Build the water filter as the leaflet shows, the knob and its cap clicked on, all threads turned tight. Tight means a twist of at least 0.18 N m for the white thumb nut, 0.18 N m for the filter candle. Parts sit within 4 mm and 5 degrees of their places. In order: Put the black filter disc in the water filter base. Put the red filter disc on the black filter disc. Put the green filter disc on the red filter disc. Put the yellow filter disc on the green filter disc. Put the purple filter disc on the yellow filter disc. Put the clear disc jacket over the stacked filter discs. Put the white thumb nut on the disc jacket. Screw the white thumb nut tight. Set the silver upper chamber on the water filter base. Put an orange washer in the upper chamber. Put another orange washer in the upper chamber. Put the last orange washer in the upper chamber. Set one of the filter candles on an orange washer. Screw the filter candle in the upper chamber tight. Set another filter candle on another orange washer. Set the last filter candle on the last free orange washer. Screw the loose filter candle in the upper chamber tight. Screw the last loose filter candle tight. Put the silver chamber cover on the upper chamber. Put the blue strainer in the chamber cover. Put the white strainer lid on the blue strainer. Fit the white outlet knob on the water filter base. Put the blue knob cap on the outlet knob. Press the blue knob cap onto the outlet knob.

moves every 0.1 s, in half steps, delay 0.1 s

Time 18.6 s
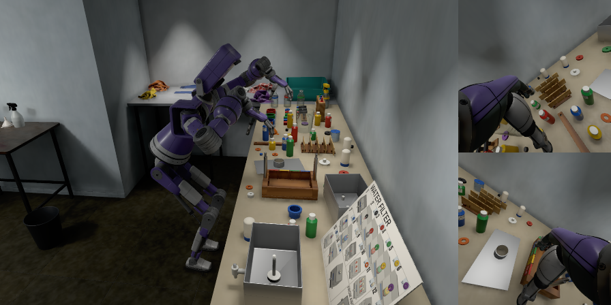C526 R532651611500600500597500477096t515488623i521606624m504606625r487607622e472634558 L571635703500600500403500523096t515512623i521394624m504394625r487393622e528620774

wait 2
R498504503506502502500
R497510508514504505500
R496516512521506508500
R495520518529510511500
R493522524539514515500e480510493
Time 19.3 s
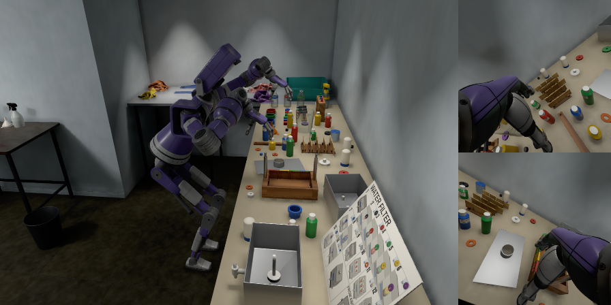C526 R531654615495599515596509473096t515488623i521606624m504606625r487607622e470636557 L571635703500600500403500523096t515512623i521394624m504394625r487393622e528620774

R491522528548518519500e475508494
R488520531557522523500e469514493
R489512536565528526500e466514493
R493500541571534530500e466510493
R498486548579540533500
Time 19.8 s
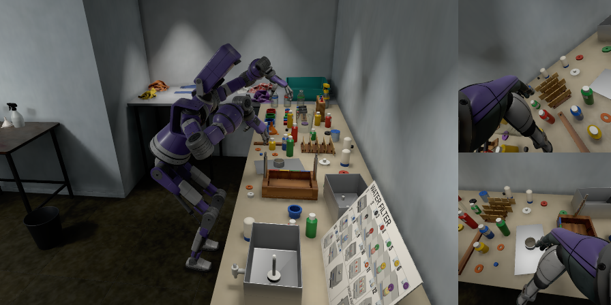C526 R528657626484573567582547468096t515488623i521606624m504606625r487607622e462639555 L571635703500600500403500523096t515512623i521394624m504394625r487393622e528620774

R502470553582540533500
R508448555581536530500e472502495
R513434555583534528500e480496498
R519422553584534530500e488500499
R523416543585532532500e491498499
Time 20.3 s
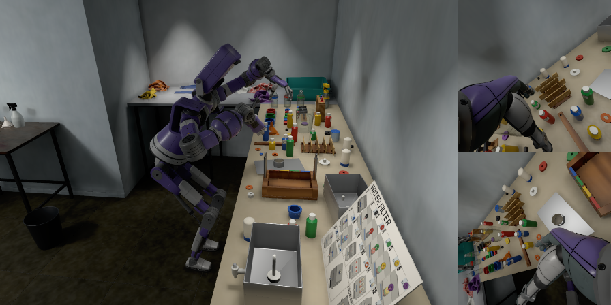C526 R531639642503502600554584497096t515488623i521606624m504606625r487607622e456640554 L571635703500600500403500523096t515512623i521394624m504394625r487393622e528620774

R528412527585532535500e491496499
R535412510589536540500e493498500
R542424488587536546500e491496499
R553436466591538551500e491494499
R558454448591540554500
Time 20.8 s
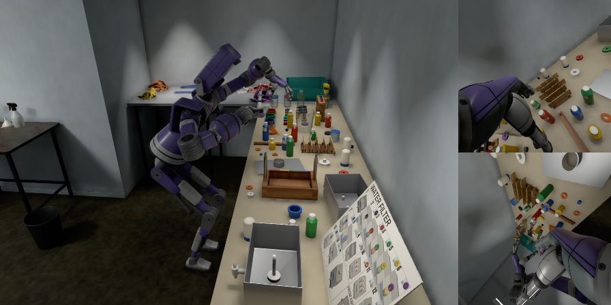C526 R543615641546440566527580554096t515488623i521606624m504606625r487607622e454639554 L571635703500600500403500523096t515512623i521394624m504394625r487393622e528620774

R563472431597540560500
R561488420602540567500
R557504418609538574500
R550514425614532575500e513486499
R537526440613528572500e519478504
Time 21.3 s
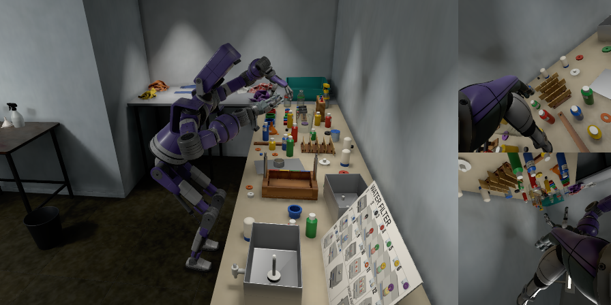C526 R561614617592464485521516596096t515488623i521606624m504606625r487607622e455637554 L571635703500600500403500523096t515512623i521394624m504394625r487393622e528620774

R523534457608528568500e519476501
R509542470605528566500e519472501
R497556481599530564500e519476501
R485556487591534561500e517474504 Le500500500
R473556493581536559500e512474504
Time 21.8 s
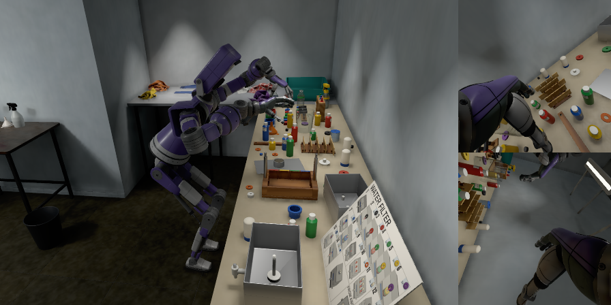C526 R562630609580548465557455568096t515488623i521606624m504606625r487607622e460631555 L571635703500600500403500523096t515512623i521394624m504394625r487393622e528620774

R463554501571538555500e513472506
R456550503562538551500e511472508
R453546504552540548500e508474503
R449538506544540545500e509474504
R448532505537538541500e507478505
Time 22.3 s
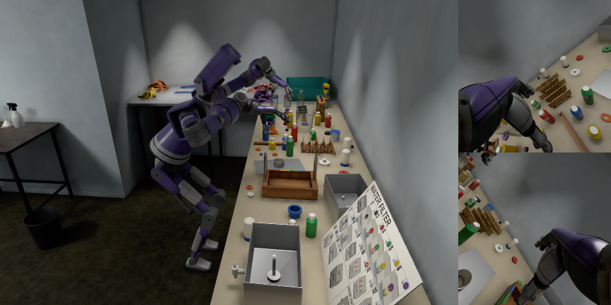C526 R548645610536592483593467516096t515488623i521606624m504606625r487607622e462624556 L571635703500600500403500523096t515512623i521394624m504394625r487393622e528620774

R451526504529534535500e505484503
R453520504524532532500e505484503
R457516502518528527500e504482505
R463510501513524524500e500482503
R470508501509518519500
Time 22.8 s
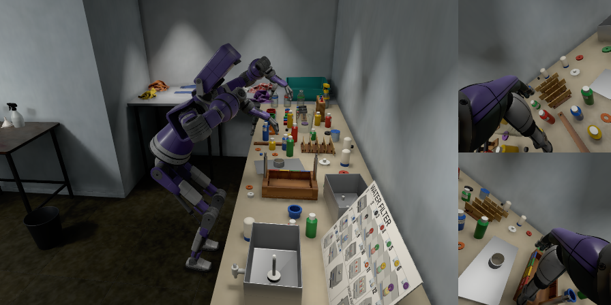C526 R535650611506600498598494484096t515488623i521606624m504606625r487607622e463619557 L571635703500600500403500523096t515512623i521394624m504394625r487393622e528620774

R480506501506512512500
R488502499503508507500
hold
hold
L525520517500482500500
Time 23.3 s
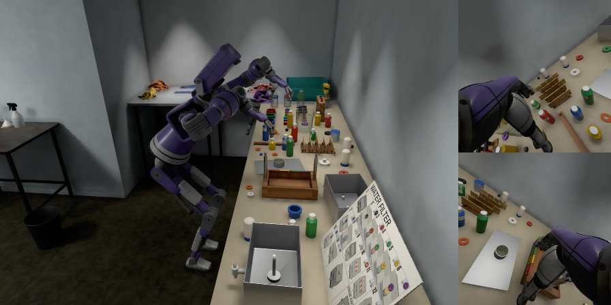C526 R532651611500600500597500477096t515488623i521606624m504606625r487607622e463618557 L571635703500600500403500523096t515512623i521394624m504394625r487393622e528620774

L549540534500462500500
L566552546500448500500
L573556549500444500500
L563550542501452498500
L548540533501462498500
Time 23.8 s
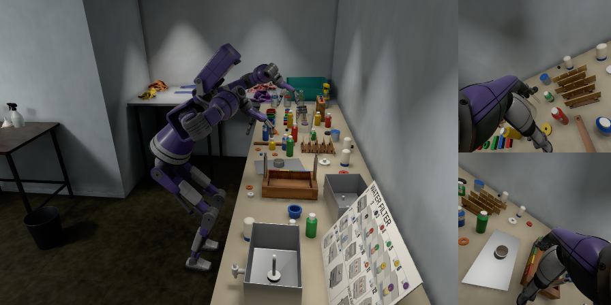C526 R532651611500600500597500477096t515488623i521606624m504606625r487607622e463618557 L587648714500600500402500480096t515512623i521394624m504394625r487393622e530625773

R499500502 L525520517501480498500
hold
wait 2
L500500500
Li501500500r500508501
Li502500500m501500500r500538496
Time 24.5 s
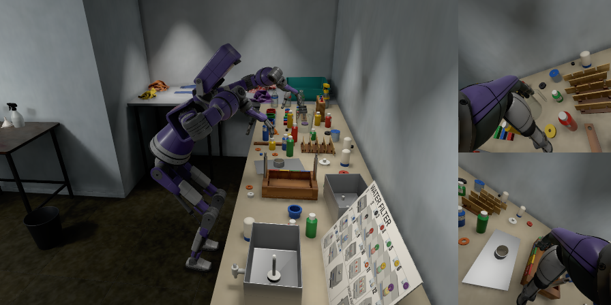C526 R532651611500600500597500477096t515488623i521606624m504606625r487607622e463618557 L590651716500600500404500472096t515512623i521394624m504394625r487393622e531626772

Lm502500500r502563471
Li502500500r502555450
Lr503530453
Lr501506471
hold
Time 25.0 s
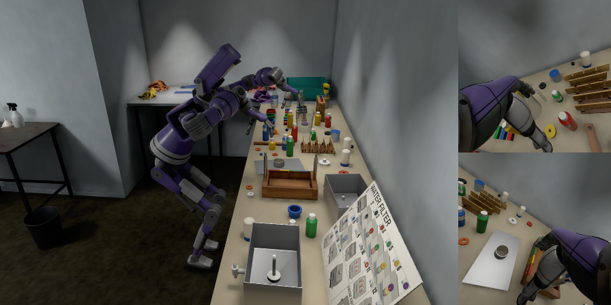C526 R532651611500600500597500477096t515488623i521606624m504606625r487607622e463618557 L590651716500600500404500472096t515512623i524395624m506394625r490460574e531626772

Lr500499495
B504500501
B516499504
B532497509
B545496512
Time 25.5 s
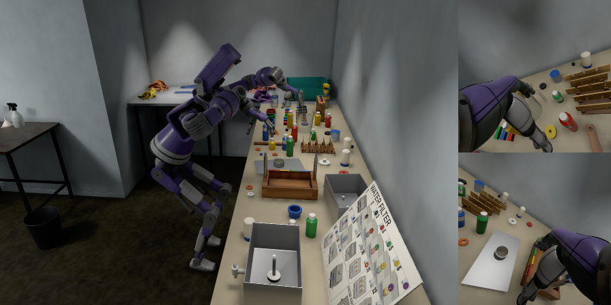C526 R535650611501600500598499478096t515488623i521606624m504606625r487607622e471618555 L593650717501600500404501471096t515512623i524395624m506394625r490460566e536626771

B552496514
B553496514
B545497513
B533498509
B516499504
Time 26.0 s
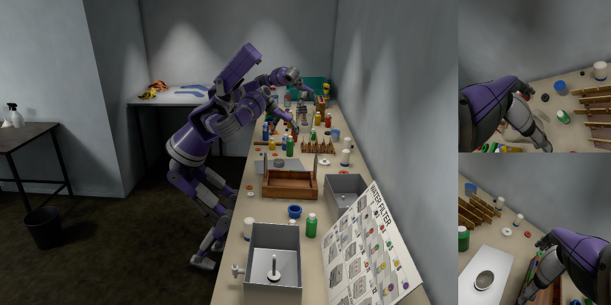C526 R565651608500600500598500483096t515488623i521606624m504606625r487607622e501618550 L617651716500600500406500466096t515512623i524395624m506394625r490460566e556626769

hold
hold
hold
hold
hold
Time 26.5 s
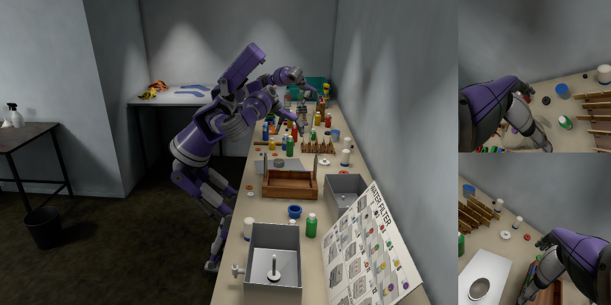C526 R567651608500600500599500483096t515488623i521606624m504606625r487607622e502618550 L618651716500600500406501466096t515512623i524395624m506394625r490460566e556626768

hold
hold
L520520509500494500500t500496501i500507501m500504500
L542542520500488500500t500491501i500508501m500509500
L561560528500484500500t500489501i500507501m500512500
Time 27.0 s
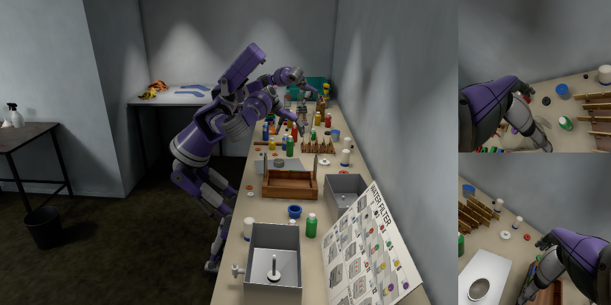C526 R567651608500600500599500483096t515488623i521606624m504606625r487607622e502618550 L621654718500600500407500463096t515510624i524399625m506396625r490460566e557628768

L570568532500482500500t500494500i500505500m500505500
L575574533500480500500t500496500i500504500m500505500
L578576535500478500500t500490501i500506500m500504500r500500499
L578576535500478497500t500498500i500501500m500502500r500501500e524522466
L575576535500480497500
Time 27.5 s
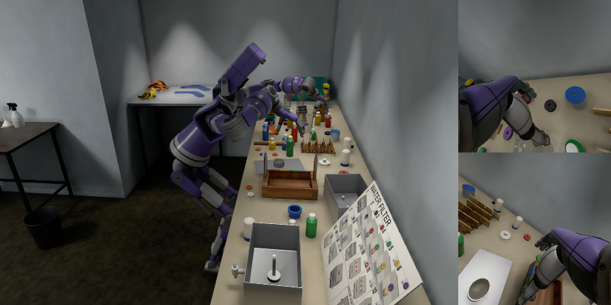C526 R567651608500600500599500483096t515488623i521606624m504606625r487607622e502618550 L641673727499600500415499447075t515497625i524408626m506407625r490460566e563635761

L570574532501480498500
L559574527501482498500
L536562515r500499500
L514550505
L502530501
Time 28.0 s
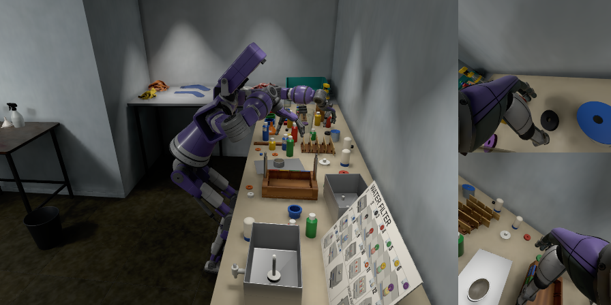C526 R567651608500600500599500483096t515488623i521606624m504606625r487607622e502618550 L655691733499600500423499436078t515499624i524407626m506406625r490460566e568642751

hold
hold
hold
L500518500
L498536499498498499500
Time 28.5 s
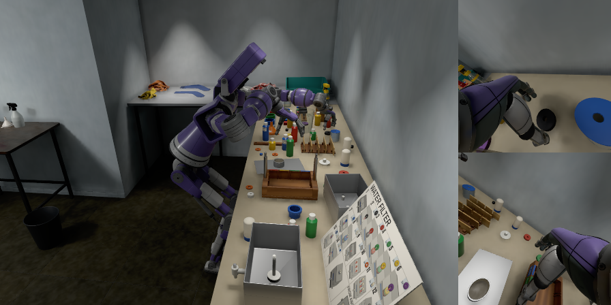C526 R567651608500600500599500483096t515488623i521606624m504606625r487607622e502618550 L655694733500600500423500436078t515499624i524407626m506406625r490459566e568644751

L498542499
L500536497
L500520497
hold
hold
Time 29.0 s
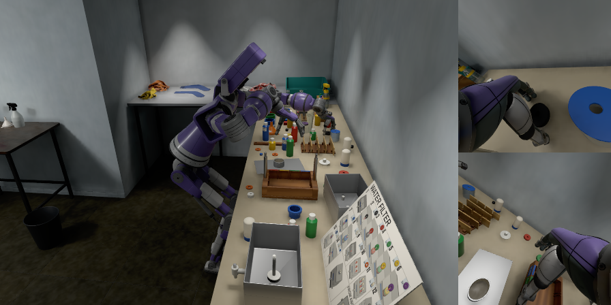C526 R567651608500600500599500483096t515488623i521606624m504606625r487607622e502618550 L655702733500600500424500435078t515499624i524407626m506406625r490459566e568647750

hold
L502502501
L502504501
L500506500
hold
L500504500
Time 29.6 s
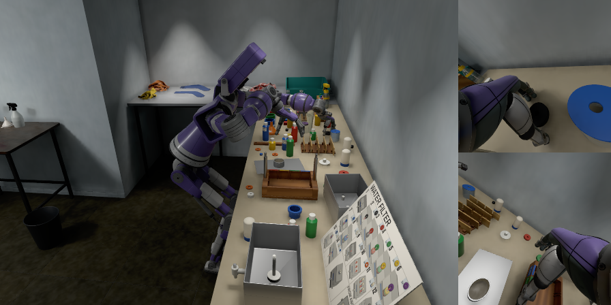C526 R567651608500600500599500483096t515488623i521606624m504606625r487607622e502618550 L655703733501600500424500435078t515499624i524407626m506406625r490459566e568648750

L500506500e503492500
L500508500m501500500e504496498
L500500500e497506500
hold
hold
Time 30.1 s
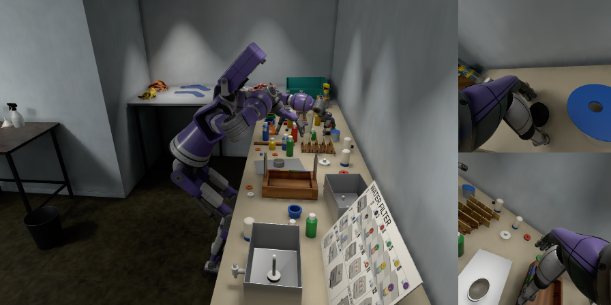C526 R567651608500600500599500483096t515488623i521606624m504606625r487607622e502618550 L655703733501600500424500435078t515499624i524407626m507406625r490459566e568648750

hold
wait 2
L496500499t500494500i500504500m500505500
L492500497t500488500i500510500m500511500
Lt500487500i500511500m500512500
Lt500488500i500511500m500512500
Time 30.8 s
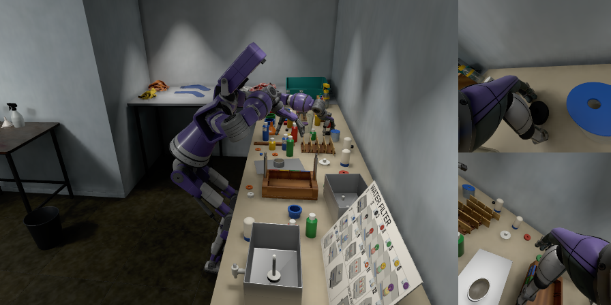C526 R567651608500600500599500483096t515488623i521606624m504606625r487607622e502618550 L654703733501600500424500435060t515490624i524415626m507415625r490459566e567648751

Lt500489500i500511500m500512500
Lt500491500i500511500m500511500
Lt500496500i500503500m499502500r500500499
Lt501489498i499504499m499503499r500500497
Lt501483497i499505499m499505498
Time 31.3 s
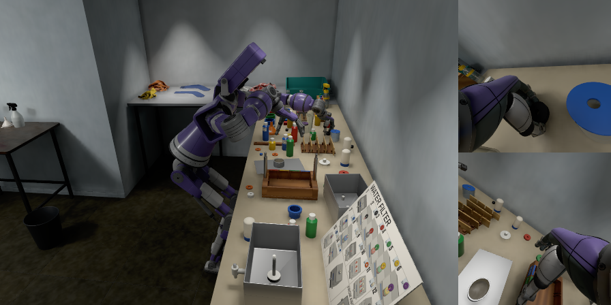C526 R567651608500600500599500483096t515488623i521606624m504606625r487607622e502618550 L654703733501600500424500435042t515481624i524424626m506425625r490459565e567648751

Lt501485497i499507499m500506498r500500497
Lt501484497i499511498m500509498r500500497
hold
Lr500500497
Lt500484497r500499497
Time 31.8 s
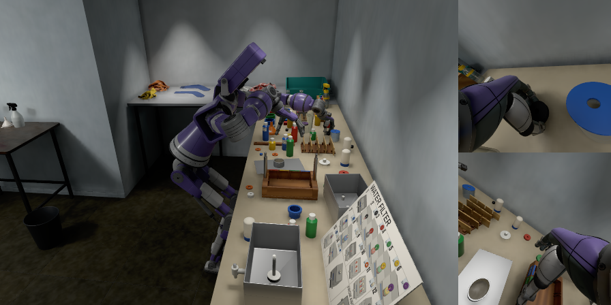C526 R567651608500600500599500483096t515488623i521606624m504606625r487607622e502618550 L654703733501600500424500435040t516480624i523424625m506426625r490459561e567648751

hold
Lr500499497
hold
L500496500
L498470499r500499499
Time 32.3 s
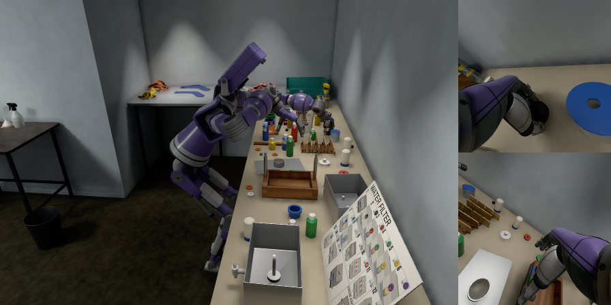C526 R567651608500600500599500483096t515488623i521606624m504606625r487607622e502618550 L654703733500600500424500435040t515480624i523424625m506426625r490458557e567648751

L495440497500504500500
L474426489502520501500
L451428480502538501500
L431436474499552502500
L420444468499560502500e451474573
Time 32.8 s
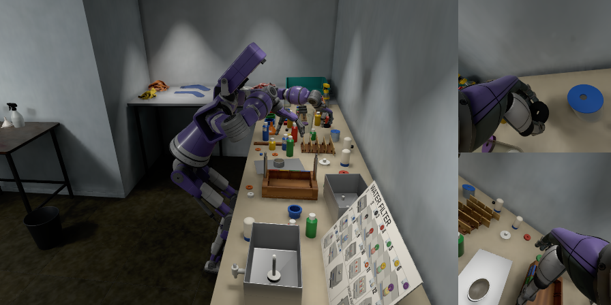C526 R567651608500600500599500483096t515488623i521606624m504606625r487607622e502618550 L645686728500600500410500456040t515480624i523425625m506426625r490457556e561641763

L419448465499562502500
L418448464499564502500
L421450467499562502500
L426452470500558503500
L441462476500546503500
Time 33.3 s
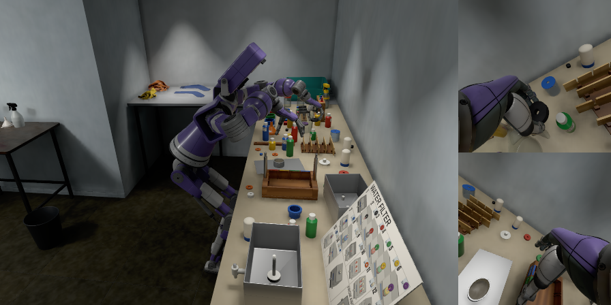C526 R567651608500600500599500483096t515488623i521606624m504606625r487607622e502618550 L624672720500600501401500511040t515480624i524425625m506426625r490457556e549637777

L459474481499532502500
L476486488499518502500
hold
hold
hold
hold
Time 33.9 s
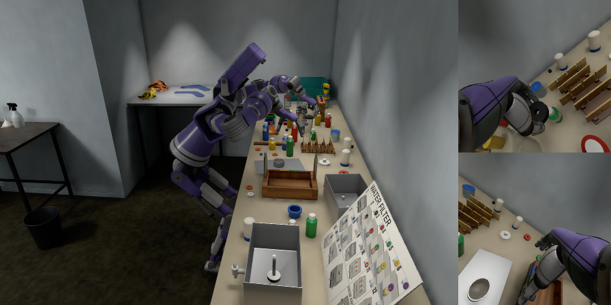C526 R567651608500600500599500483096t515488623i521606624m504606625r487607622e502618550 L618669717499600501403499525040t515480624i524425625m506426625r490457556e546636779

Ri501500500r500492501
Ri502500500m501500500r500462496
Rm502500500r502437471
Ri502500500m502500500r502445450
Rr503470453
Rr501494471
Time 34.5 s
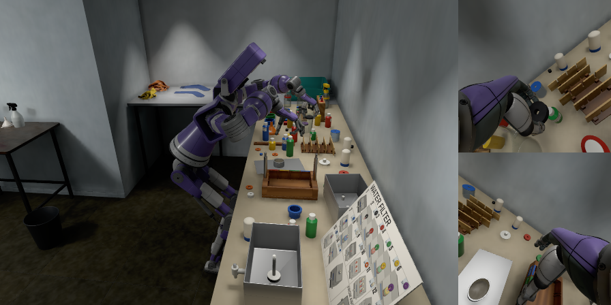C526 R567651608500600500599500483096t515488623i523605624m506606625r489541585e502618550 L618669717499600500403499525040t515480624i524425625m506426625r490457556e546636779

hold
Rr500501495
R517508497500506500500t500505501i500491501m500494500
R545522495500516500500t500511501i500486501m500489500
R575538491500524500500t500511501i500486501m500488500
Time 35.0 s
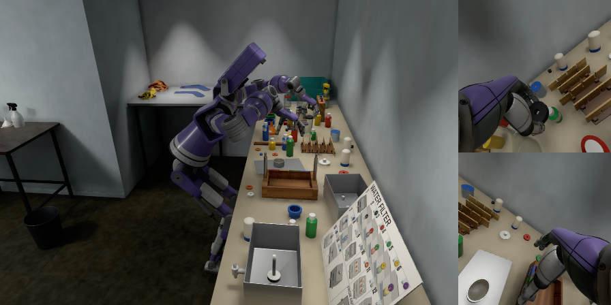C526 R570652608500600500598500480096t515490624i524600625m506603625r490540566e505618551 L618669717499600500403499525040t515480624i524425625m506426625r490457556e546636779

R596548489500532500500t500513500i500489500m500488500
R607554487500536500500t500511500i500496500m500489500e578504535
R612558486498538499500t500506500i500496500m500495500e584504547
R614556484500538497500t500504500m500496500e580512549
R612556486500538497500t500508500i500496500m500497500r500500499e582518557
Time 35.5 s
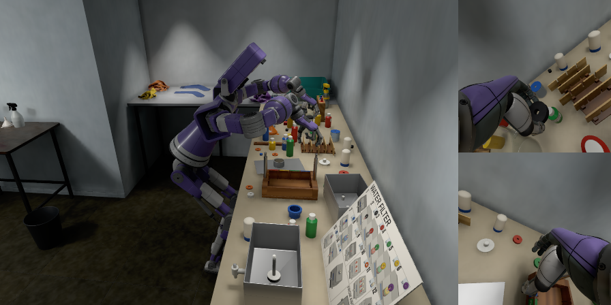C526 R597666605499600500587501451066t515506624i524587626m506588625r490540566e526620561 L618669717499600501403499525040t515480624i524425625m506426625r490457556e546636779

R614556487500538497500t500502500i500499500m500498500r500500499e582520567
R614556487500538497500t500508500i500497500m500496500 Le500498500
R610556486500536497500t500497500i500501500m501500500r500500501
R607556487500536497500r500500501
R580560490498528499500m500501500
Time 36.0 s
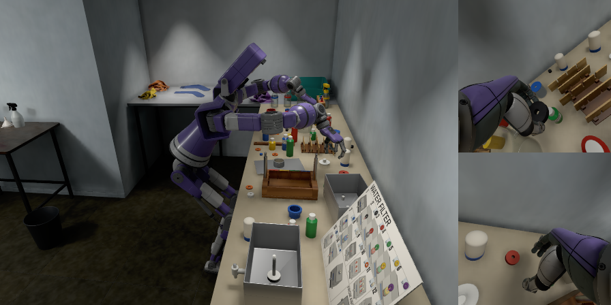C526 R626681601499600500565501424058t515512624i524584626m506584625r490540566e548628583 L618668717500600500403499525040t515480624i524425625m506426625r490457556e546635779

R542558495
R514546498
hold
R500504500501500498500
hold
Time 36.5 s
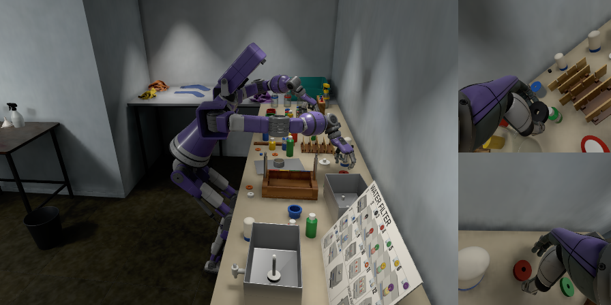C526 R635692600500600500558500418062t515508624i524585626m506585625r490540566e551634589 L618669717499600500403499525040t515480624i524425625m506426625r490457556e546635779

hold
R504524498
R508546496
R507556497
R503546500
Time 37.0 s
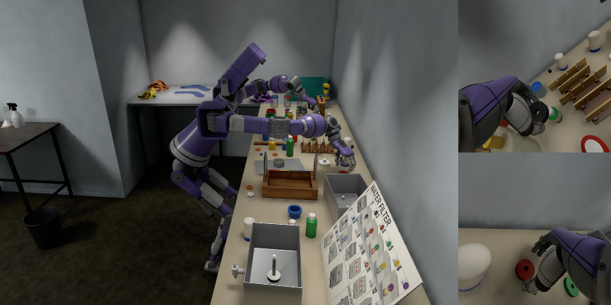C526 R636698600500600500558500418062t515508624i524585626m506585625r490540566e552638591 L618669717499600500403499525040t515480624i524425625m506426625r490457556e546635779

R500528500
hold
hold
hold
Rt500506500i500495500m500494500 L495500462498512499500
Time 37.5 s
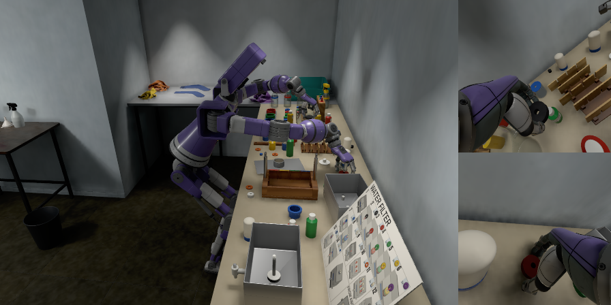C526 R636703600500600500558500418062t515508624i524585626m506585625r490540566e552640591 L618669717499600500403499525040t515480624i524425625m506426625r490457556e546635779

Rt500512500i500490500m500489500 L490500427498522499500
Rt500512500i500489500m500488500 L489500422500524500500
Rt500502500i500496500m500499500 L489500432500520500500e529498472
Rt500504499i500498499m500498499r500500499 L494500459500512500500e516494484
Rt500511498i499496499m500495498r500500497
